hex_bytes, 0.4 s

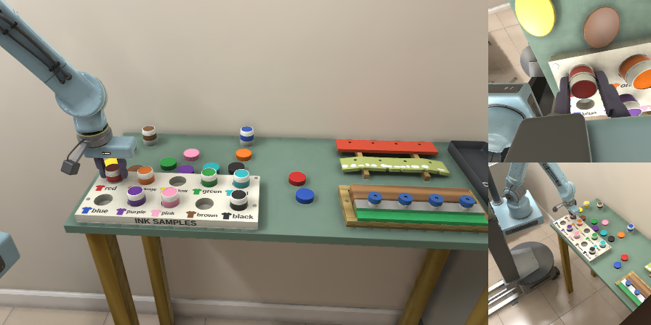R -309 494 689, 1 100 7, 100 0 -4, 35. Base. Camera 535, 0 56 83, 100 0 0

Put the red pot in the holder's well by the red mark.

7FC7FE82B8008008008E3800800800
